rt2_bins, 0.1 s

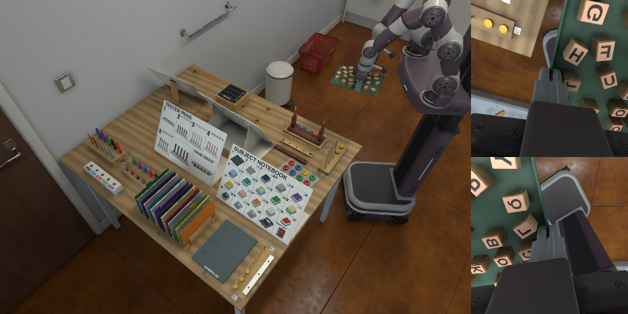R 307 -67 316, 0 1 -100, -39 -92 -1, 3. L 381 83 318, 0 0 -100, -39 -92 0, 3. Base. Camera 826 1472 1420, 9 -63 -77, -99 -10 -3

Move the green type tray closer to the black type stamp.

0 129 128 128 128 128 128 255 129 128 128 128 128 128 255 135 120 129
